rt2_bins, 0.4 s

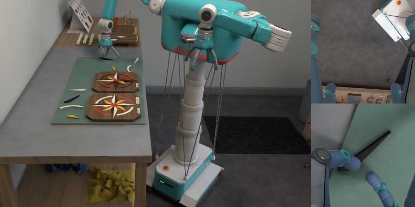R 142 -610 36, 2 -3 -100, 94 33 0, 15, tips 0 -14 111, 97 0 108, 0 14 111, -92 0 112. L 404 207 293, 0 0 -100, 0 -100 0, 126, tips 0 73 123, 73 0 123, 0 -73 123, -73 0 123. Base. Camera 1548 732 793, -73 -47 -50, -57 82 5

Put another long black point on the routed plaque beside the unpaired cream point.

0 127 124 121 128 128 128 225 128 128 128 128 128 128 128 128 128 127 128 127 128 128 128 128 128 128 0 128 128 128 128 128 128 128 128 128 128 128 128 128 128 128
